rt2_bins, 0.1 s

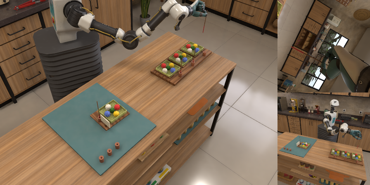R 744 -464 341, 88 -42 -21, 43 90 1, 0, tips 18 38 107, 20 51 108, 6 45 65, -10 41 58, -22 42 52. Base. Camera -205 -1579 1095, 29 64 -71, 91 -42 0

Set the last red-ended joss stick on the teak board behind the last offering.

0 140 127 118 128 128 119 255 128 128 128 128 128 128 128 128 128 128 128 128 128 128 128 128 128 128
